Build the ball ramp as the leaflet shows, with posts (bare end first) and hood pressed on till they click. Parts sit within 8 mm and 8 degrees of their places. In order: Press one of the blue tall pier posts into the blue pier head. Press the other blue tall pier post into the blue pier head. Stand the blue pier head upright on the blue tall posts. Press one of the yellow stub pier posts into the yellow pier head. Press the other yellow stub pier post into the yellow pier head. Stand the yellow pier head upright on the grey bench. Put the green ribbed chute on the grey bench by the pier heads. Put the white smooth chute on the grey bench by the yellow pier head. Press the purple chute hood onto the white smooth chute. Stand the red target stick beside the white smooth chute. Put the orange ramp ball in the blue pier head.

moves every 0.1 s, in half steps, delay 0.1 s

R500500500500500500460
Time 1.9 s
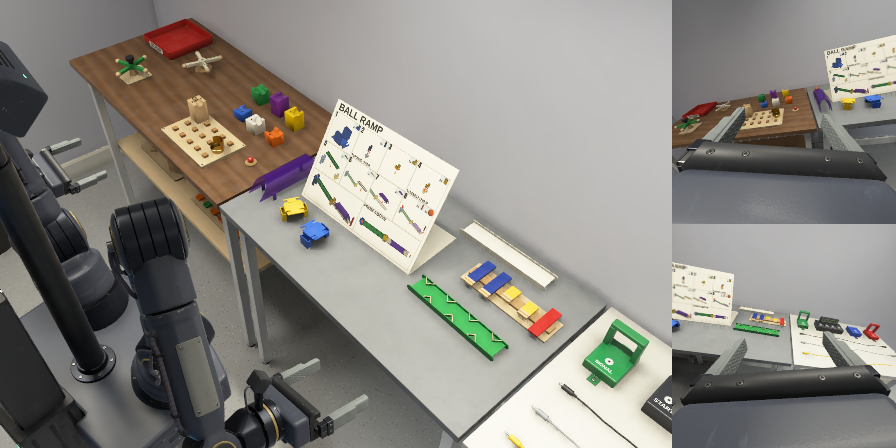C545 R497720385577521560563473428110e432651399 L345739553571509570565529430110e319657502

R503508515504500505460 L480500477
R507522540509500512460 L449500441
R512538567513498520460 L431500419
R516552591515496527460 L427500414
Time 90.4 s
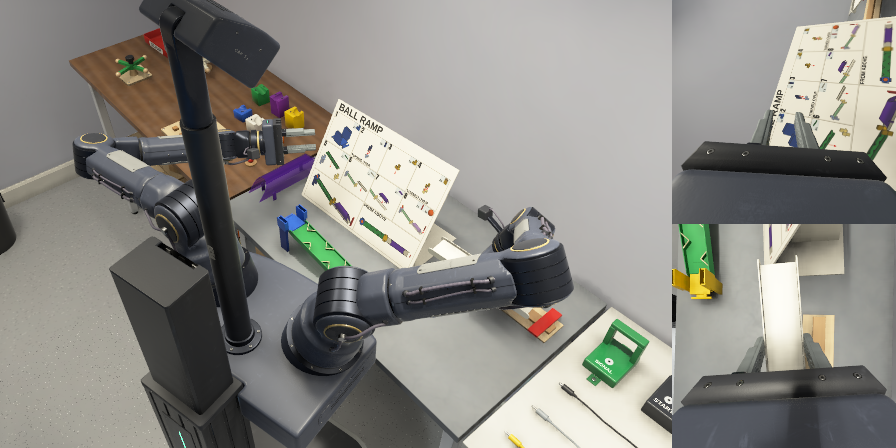C545 R575775490468590531570500572053e572682408 L482743575600499508503597475030e353726538

B463523455
B461524454
B465521459
B476514471
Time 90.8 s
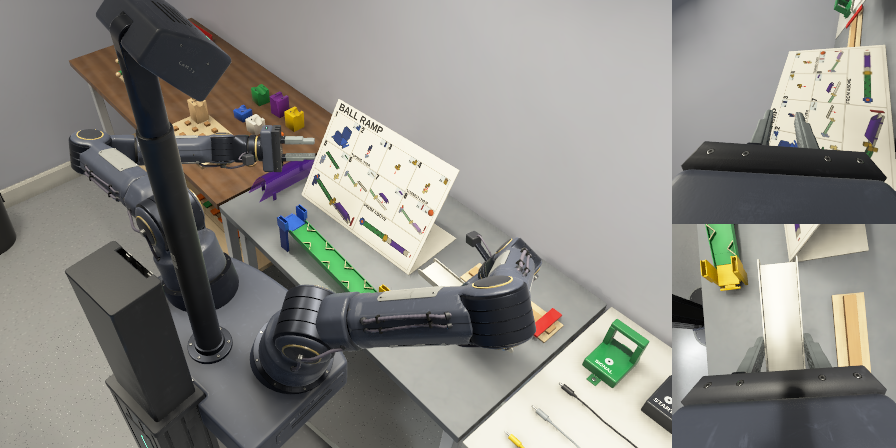C545 R564775468473590534578500563053e551682387 L481742563600499496500597475030e349726542

hold
hold
hold
hold
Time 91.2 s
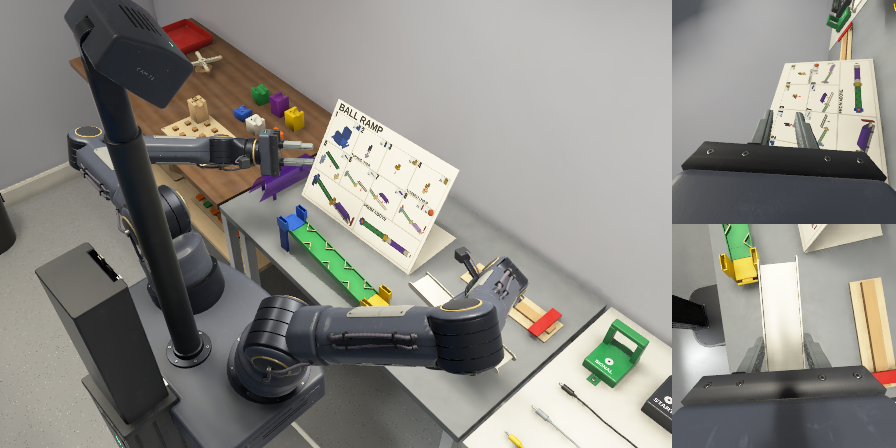C545 R559775460474590536581500559053e542682380 L481743559600499491499597475030e349726545

hold
R454514487502492501500
R417534476505486503500
R417546476505486503500
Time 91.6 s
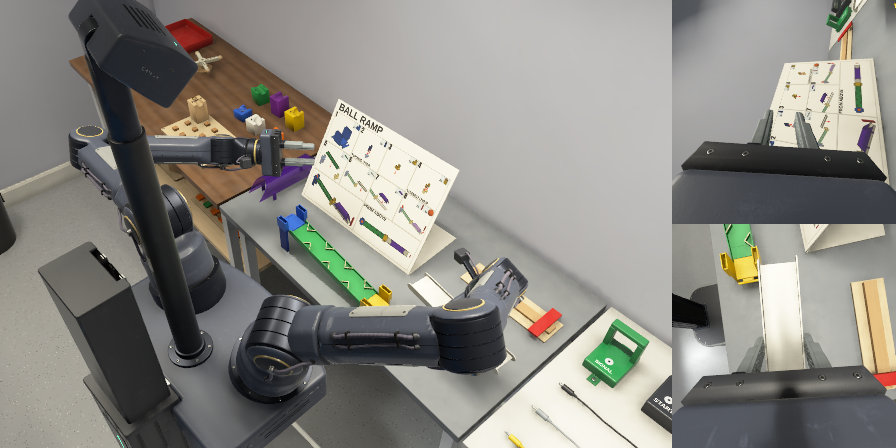C545 R555777459473590535580500561053e542682379 L481743559600499491499597475030e349726545

R434548481503488502500e508526486
R464530490e507522492
Re503508499
hold
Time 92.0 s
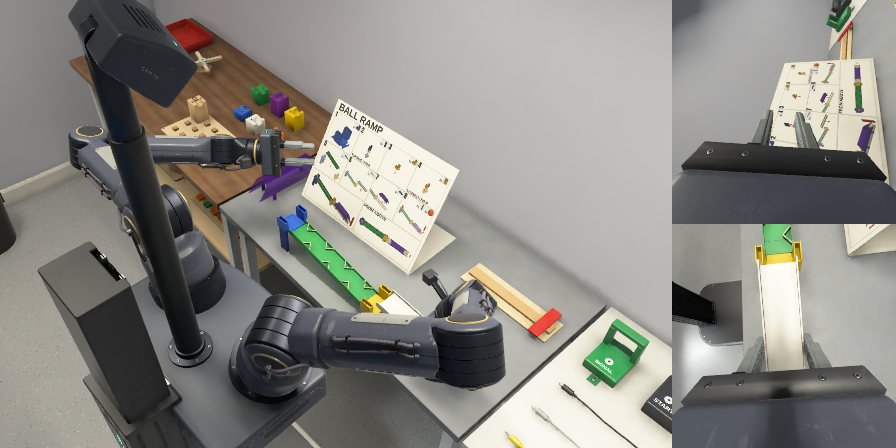C545 R542786455469588535574499567053e542686376 L481743559600499491499597475030e349726545

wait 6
R499500497
hold
R499500497
hold
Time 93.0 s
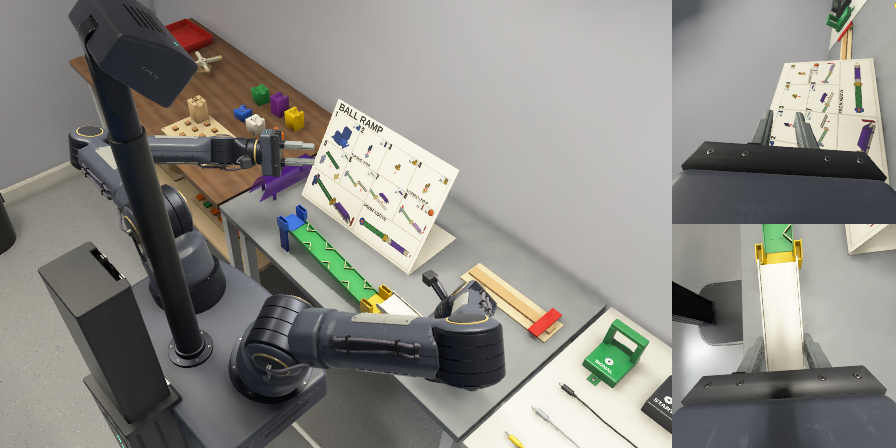C545 R542786455469588535574500567053e542686376 L481743559600499491499597475030e349726545

hold
R500512500
R499526502501500503500
R498536503
R496540502
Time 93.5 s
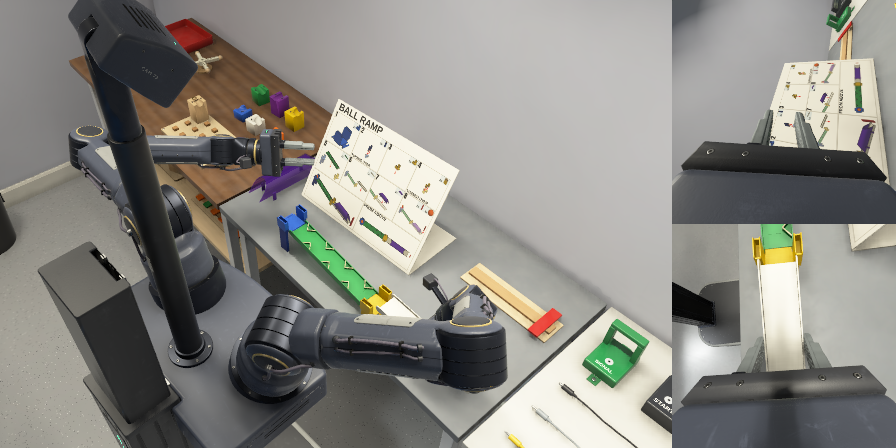C545 R542790456468588536574500567053e544688376 L481743559600499491499597475030e349726545

R495536504
R495526504
R496516502
R496510502
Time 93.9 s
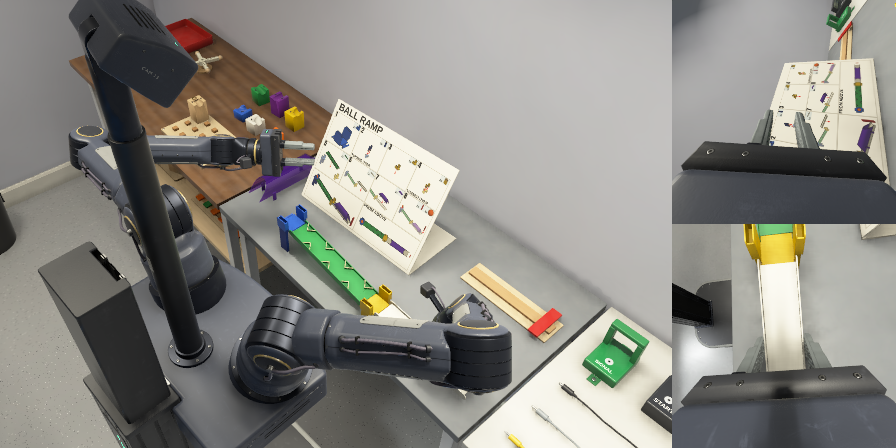C545 R541797457468588536574500567053e547693379 L481743559600499491499597475030e349726545

R496504502
R497502501
hold
hold
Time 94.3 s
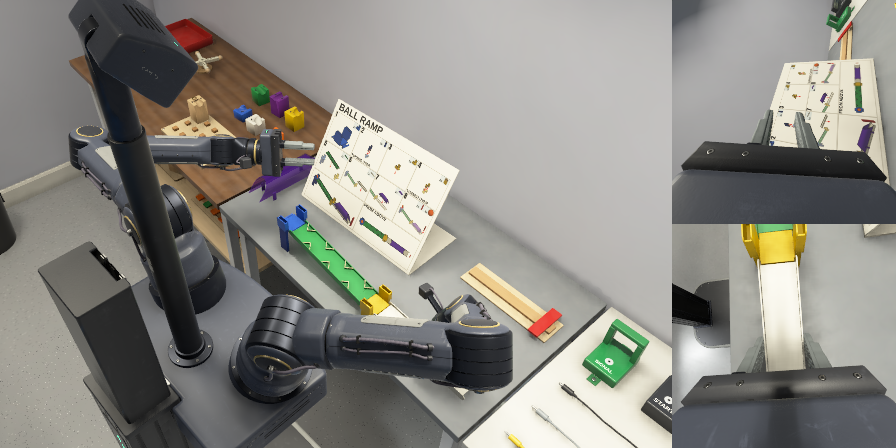C545 R541799457468588535574500567053e548694380 L481742559600499491499597475030e349726545

hold
R498498499500500500517
hold
hold
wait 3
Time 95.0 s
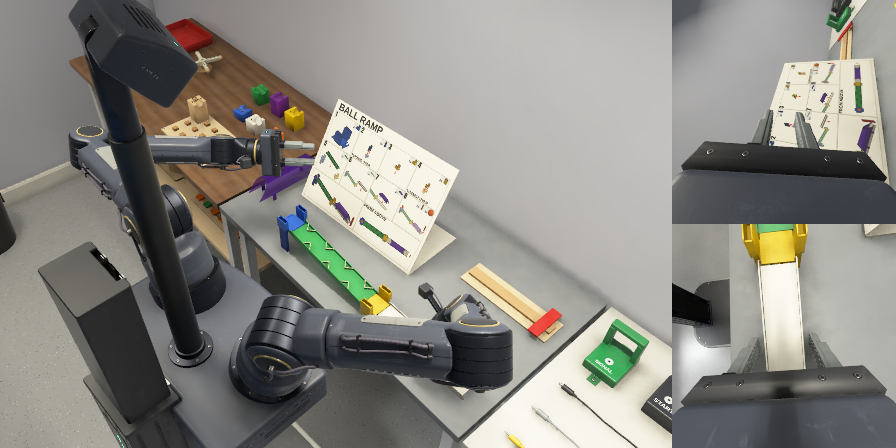C545 R541799457468588535574500567070e548694380 L481743559600499491499597475030e349726545

R500490496
R503474495
R502456501501498498508e486476492
R496440514500492496500e485464502
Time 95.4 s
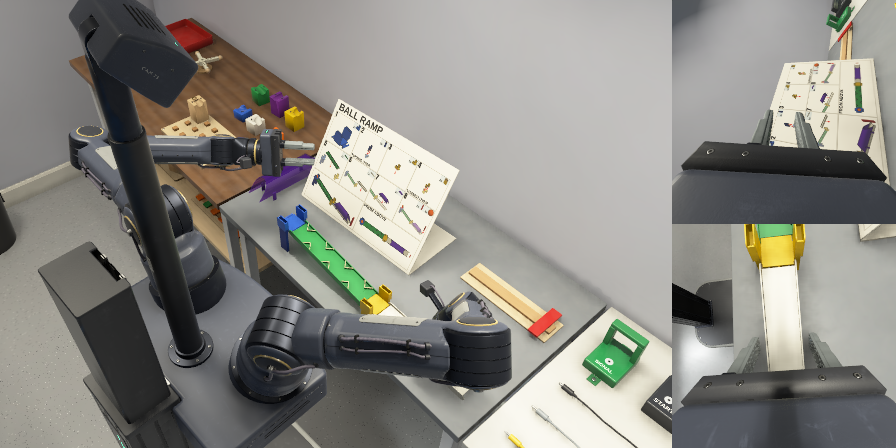C545 R541795457468588535574500567070e547692379 L481743559600499491499597475030e349726545

R487440541499482490500e494458534
R474448573497472482500e504460570
R466458592496466479500
R463462597497466477500
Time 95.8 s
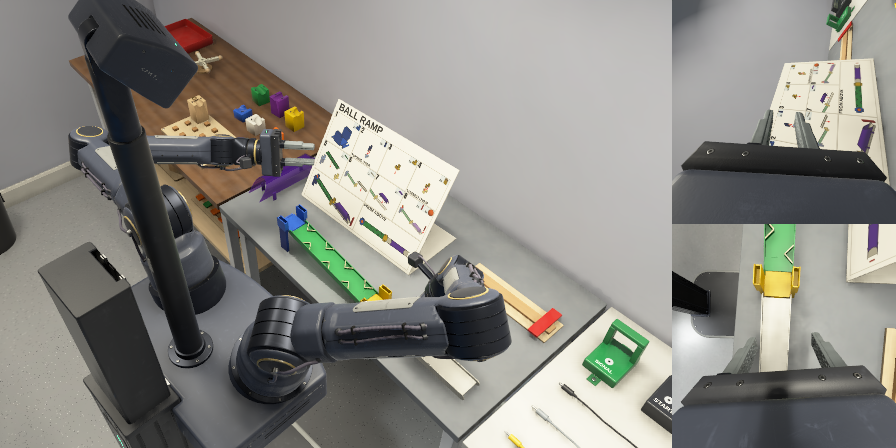C545 R537783469472591529562494578078e545684386 L481743559600499491499597475030e349726545

R464462595497466477500
R464460595496466479500e498486597
R466460596496466479500e494492595
R467462594499466478500e487494595
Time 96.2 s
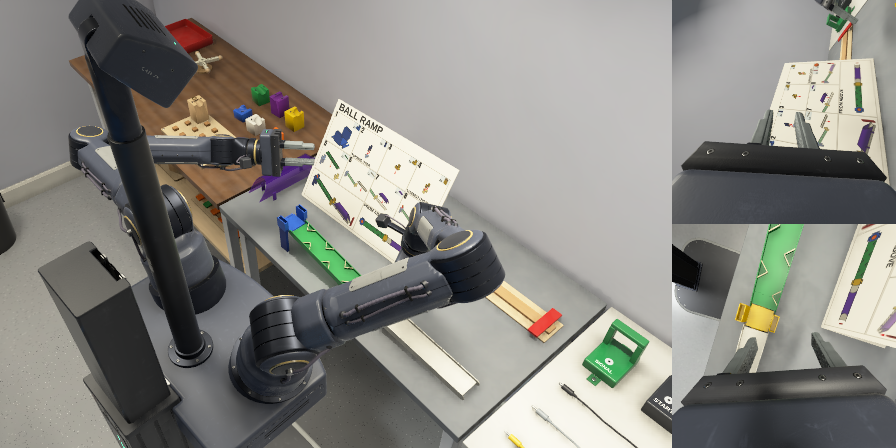C545 R530774491481596520538488592078e545678409 L481743559600499491499597475030e349726545

R469466582500470481500e484496584
R478474559499478486500e485498563
R486484536498488492500e491500539
R494494510499496497500
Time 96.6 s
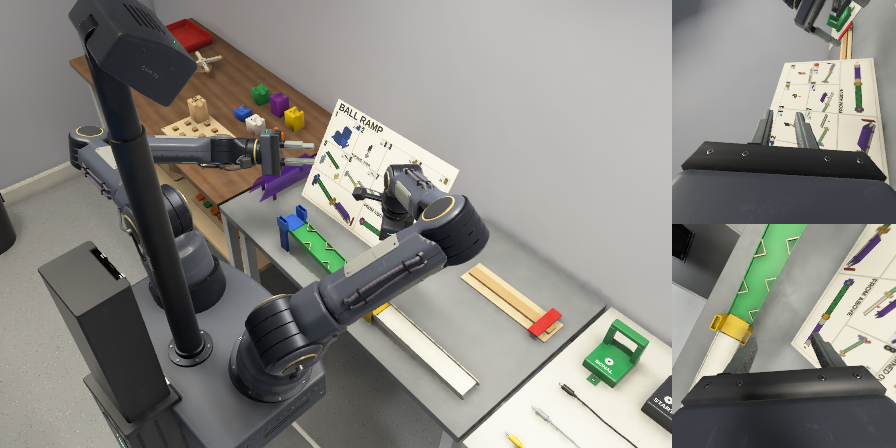C545 R524768507490598515517486598078e542677427 L481743559600499491499597475030e349726545

R498498499
hold
hold
B501504503
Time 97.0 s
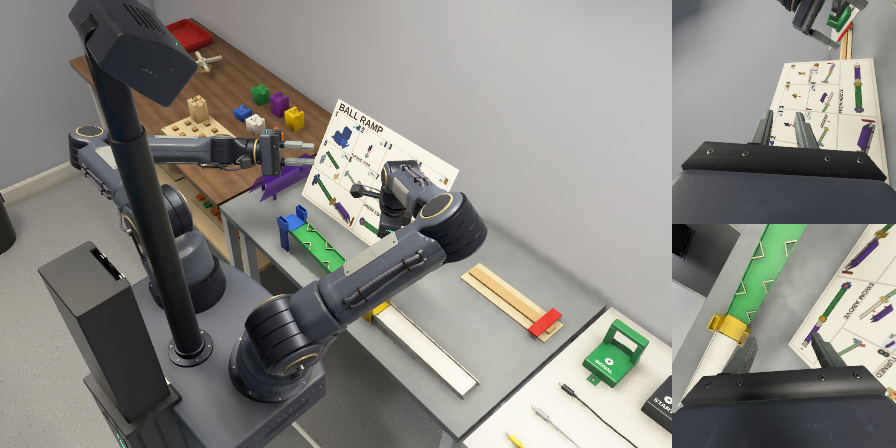C545 R523768508490598515516486598078e542677429 L481743559600499491499597475030e349726545

B502515511
B504530521
B505544530
B506551537
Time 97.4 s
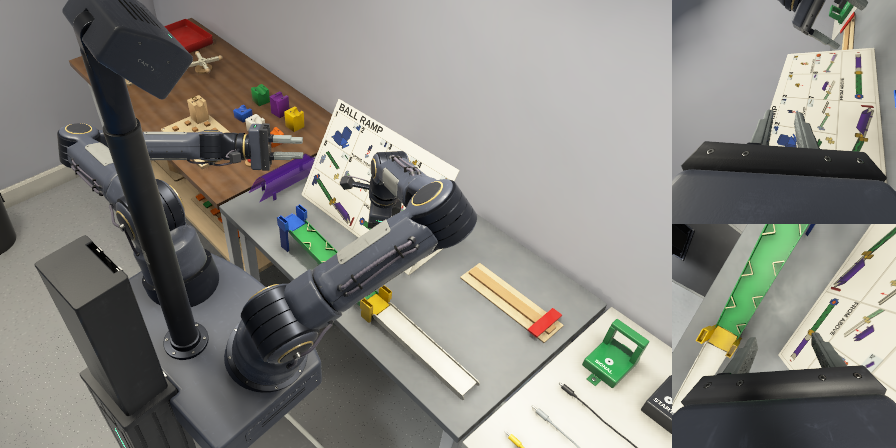C545 R515768519489598515512486598078e538677438 L470742568600499495500597475030e341726548

B506552538
B506547534
B504537527
B503524518
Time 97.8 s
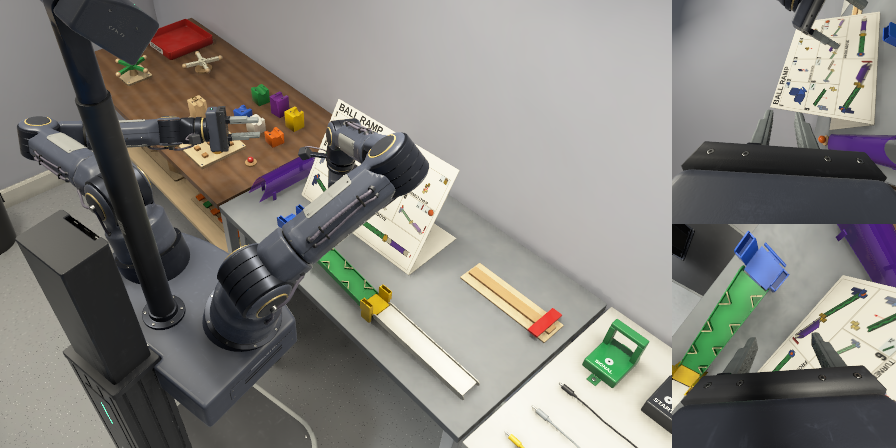C545 R491768546488598513501487599078e523677468 L441743591600499506503597475030e315726555

hold
hold
hold
hold
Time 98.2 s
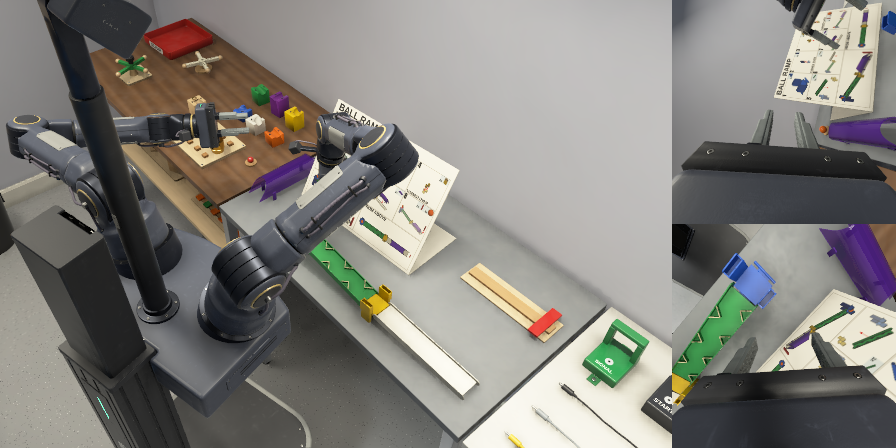C545 R487768550488598513499486599078e519677475 L436742593600499508503597475030e308726557

hold
hold
hold
R487504521500490494500 L486498509490492502500
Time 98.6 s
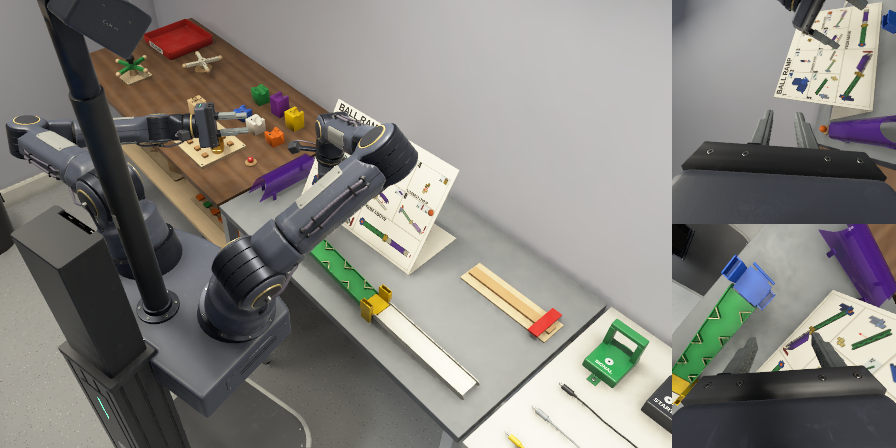C545 R487768550488598513499486599078e518677476 L436743594600499508503597475030e308726556

R471508549501480487500 L469500523478482504500
R456512575502472483500 L453502539466472505500
R447516592501466477500e443534602 L442502548459464504500
R443518599501462474500e432542605 L437502551455462506500
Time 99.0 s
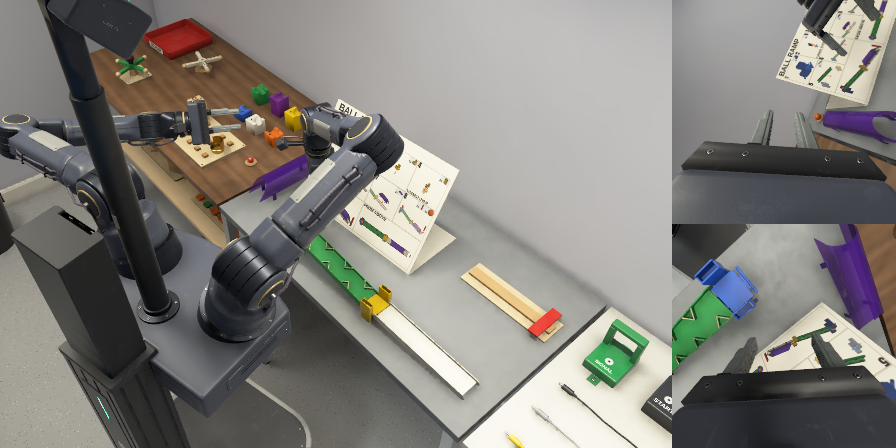C545 R479770563495599512481487597078e513680487 L428743600597505524506590457030e304723552

R443518599501462474500e420542598 L438502547458464506500
R443516599503462476500e411544590 L453502536466472505500
R442518600503460476500e402548582 L468502525476480503500
R450524594503464476500e403558572 L484500512489490501500
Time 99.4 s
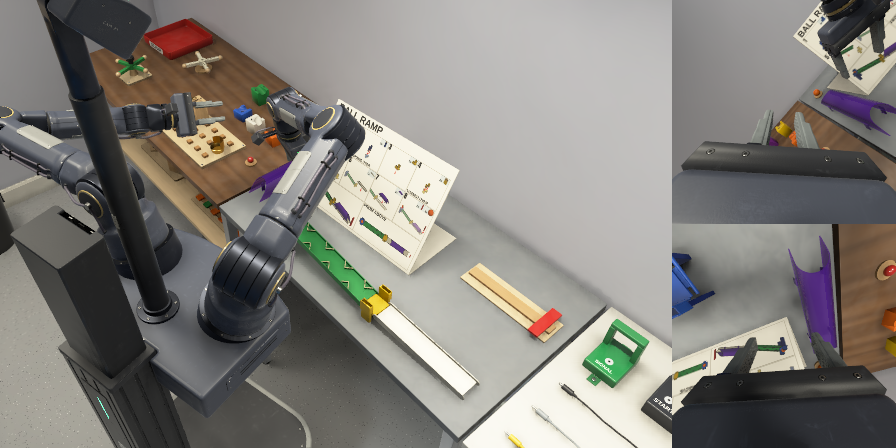C545 R466775586510599513451494587078e496690509 L416744610588519543516574435030e301712545

R456532584503468479500 L494498500497496500500
R474536551502480489500
R494534519
R506520502
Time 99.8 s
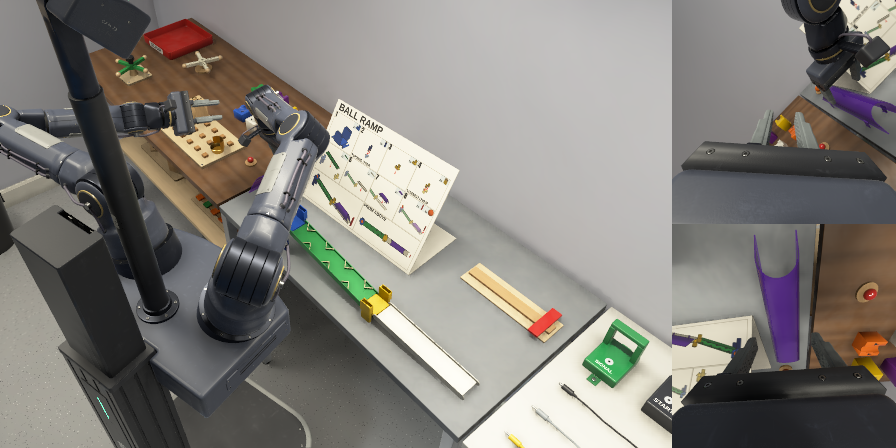C545 R459782600519597516435501576078e478702522 L414744611587520545518572433030e300711544

R504504498503500500500
R500498497
hold
hold
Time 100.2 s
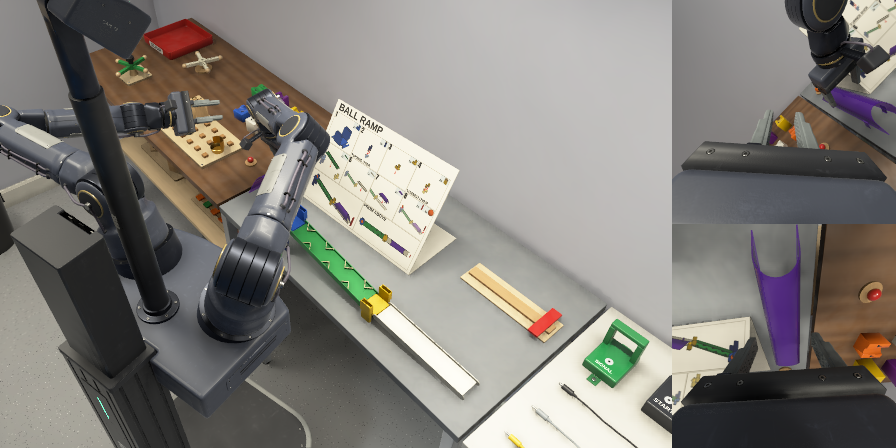C545 R459784601520597517435500576078e477703522 L415744611587520545518572433030e300711544

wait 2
R501520498
R503542500
R503552500
R504548501
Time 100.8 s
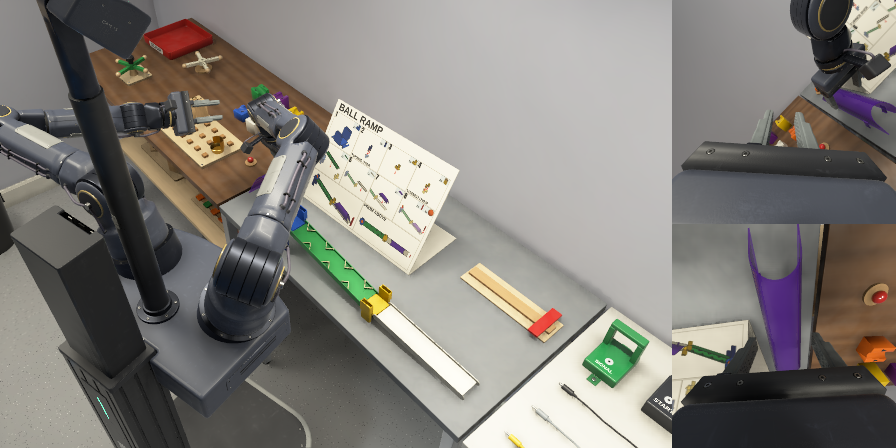C545 R459789601520597517435500576078e477706523 L415744611587520545518572433030e300711544

R503534500
R501516498500500500460
R500504497500500500460
R500500497500500500460
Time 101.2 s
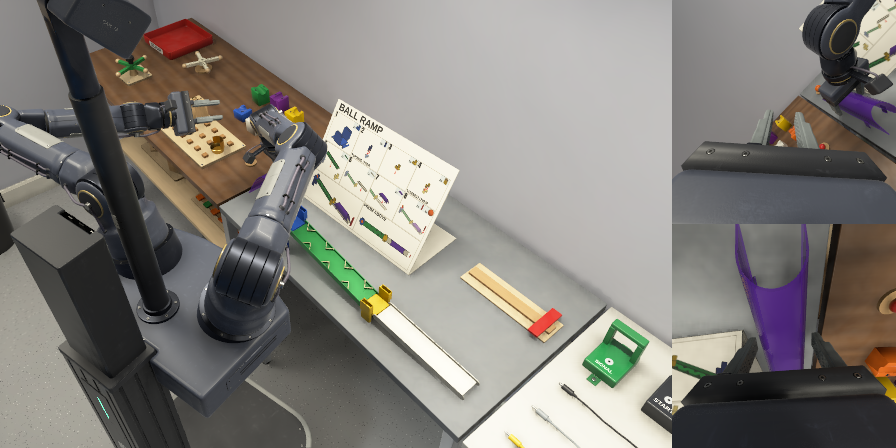C545 R460796602520597517435500576078e476711524 L415744611587520545518572433030e300711544

R500498497500500500460
R500498497500500500460
R500498497500500500490
R500494497500500500490
